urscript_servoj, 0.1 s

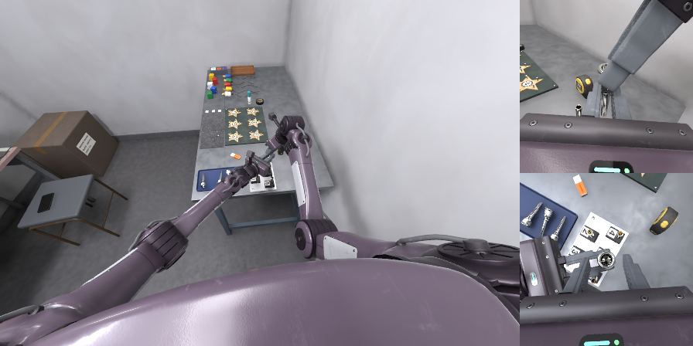R joints 26 -9 9 80 -8 -84 152, 650 -169 1014, 37 19 -91, 50 -87 2, 47. L joints 37 -2 -57 41 -4 15 -150, 653 -164 970, 63 -76 -18, -77 -64 3, 13. Torso joints 893. Camera 129 -14 1593, 57 -11 -82, -18 -98 0
servoj([0.4453, -0.1643, 0.1508, 1.4029, -0.1417, -1.4593, 2.6498]) # right
rq_move(147) # right
servoj([0.6503, -0.0432, -1.0010, 0.7151, -0.0698, 0.2675, -2.6260]) # left
rq_move(224) # left
set_torso([0.893])

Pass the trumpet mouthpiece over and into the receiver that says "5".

servoj([0.4418, -0.1742, 0.1647, 1.4783, -0.1412, -1.5309, 2.6357]) # right
servoj([0.6464, -0.0378, -1.0013, 0.7260, -0.0694, 0.2636, -2.6259]) # left
rq_move(255) # left
